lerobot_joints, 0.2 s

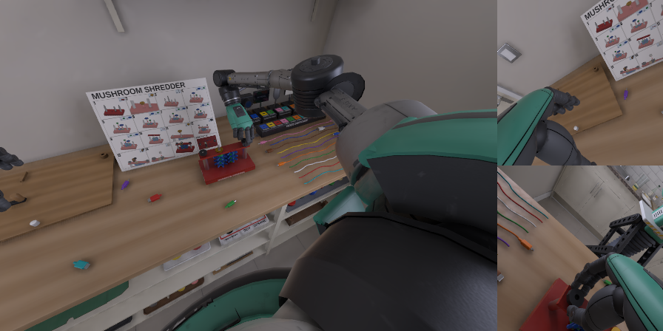R joints 93 36 -110 48 -66 111 16, 489 -348 122, 1 1 -100, -100 9 -1, 20, tips 15 28 124, 24 64 126, 6 63 125, -11 43 56, -22 42 51. L joints 53 41 -30 118 44 -104 42, 487 188 280, 0 0 -100, -100 0 0, 96, tips 15 12 123, 21 -106 124, 4 -106 125, -13 -107 122, -28 -104 102. Torso joints 353. Base. Head -37 46. Camera 79 -49 530, 53 -42 -74, -60 -80 2
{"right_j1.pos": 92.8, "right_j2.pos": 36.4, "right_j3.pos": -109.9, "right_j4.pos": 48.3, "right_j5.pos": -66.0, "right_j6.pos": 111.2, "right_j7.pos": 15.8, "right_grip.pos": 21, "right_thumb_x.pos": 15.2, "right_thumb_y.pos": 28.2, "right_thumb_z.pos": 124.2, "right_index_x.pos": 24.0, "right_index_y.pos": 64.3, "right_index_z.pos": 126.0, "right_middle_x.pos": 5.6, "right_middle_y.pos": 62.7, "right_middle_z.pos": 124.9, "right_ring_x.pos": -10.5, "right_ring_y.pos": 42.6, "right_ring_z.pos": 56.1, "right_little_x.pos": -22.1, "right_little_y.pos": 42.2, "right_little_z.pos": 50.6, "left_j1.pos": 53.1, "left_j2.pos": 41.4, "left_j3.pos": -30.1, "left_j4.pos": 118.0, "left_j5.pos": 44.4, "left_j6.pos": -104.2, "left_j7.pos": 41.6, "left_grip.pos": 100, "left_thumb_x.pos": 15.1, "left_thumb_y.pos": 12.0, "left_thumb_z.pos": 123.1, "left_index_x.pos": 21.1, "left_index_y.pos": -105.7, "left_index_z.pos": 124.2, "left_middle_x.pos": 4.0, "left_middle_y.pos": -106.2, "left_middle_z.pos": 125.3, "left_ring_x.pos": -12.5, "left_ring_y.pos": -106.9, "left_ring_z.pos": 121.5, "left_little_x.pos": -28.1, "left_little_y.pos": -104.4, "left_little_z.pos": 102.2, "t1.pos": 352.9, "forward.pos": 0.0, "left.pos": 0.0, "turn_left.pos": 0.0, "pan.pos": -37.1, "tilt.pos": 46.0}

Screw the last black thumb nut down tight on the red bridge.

{"right_j1.pos": 90.9, "right_j2.pos": 40.3, "right_j3.pos": -105.9, "right_j4.pos": 46.8, "right_j5.pos": -57.4, "right_j6.pos": 107.6, "right_j7.pos": 35.7, "right_grip.pos": 5, "right_thumb_x.pos": 15.4, "right_thumb_y.pos": 39.7, "right_thumb_z.pos": 121.2, "right_index_x.pos": 22.5, "right_index_y.pos": 57.5, "right_index_z.pos": 123.4, "right_middle_x.pos": 5.9, "right_middle_y.pos": 57.4, "right_middle_z.pos": 122.9, "right_ring_x.pos": -10.8, "right_ring_y.pos": 42.9, "right_ring_z.pos": 56.0, "right_little_x.pos": -21.7, "right_little_y.pos": 42.2, "right_little_z.pos": 50.5, "left_j1.pos": 53.0, "left_j2.pos": 41.5, "left_j3.pos": -29.9, "left_j4.pos": 118.2, "left_j5.pos": 44.5, "left_j6.pos": -104.2, "left_j7.pos": 41.6, "left_grip.pos": 100, "left_thumb_x.pos": 15.0, "left_thumb_y.pos": 12.0, "left_thumb_z.pos": 123.1, "left_index_x.pos": 21.1, "left_index_y.pos": -105.6, "left_index_z.pos": 124.2, "left_middle_x.pos": 4.0, "left_middle_y.pos": -106.2, "left_middle_z.pos": 125.3, "left_ring_x.pos": -12.6, "left_ring_y.pos": -106.9, "left_ring_z.pos": 121.5, "left_little_x.pos": -28.1, "left_little_y.pos": -104.4, "left_little_z.pos": 102.2, "t1.pos": 353.0, "forward.pos": 0.0, "left.pos": -0.1, "turn_left.pos": 0.0, "pan.pos": -37.2, "tilt.pos": 45.8}
